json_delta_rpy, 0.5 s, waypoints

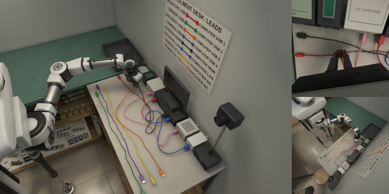R 796 230 63, 16 6 -99, 36 -93 0, 16. Base. Camera 444 -601 976, 30 59 -75, 89 -45 1

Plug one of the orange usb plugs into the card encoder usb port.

{"arm": {"position": {"x": 32.6, "y": -18.6, "z": -25.9}, "rotation": {"roll": 0.3, "pitch": -0.1, "yaw": -19.4}, "grip": 0.00}, "base": {"forward": -0.1, "left": 0.0, "turn_left": 0.0}}
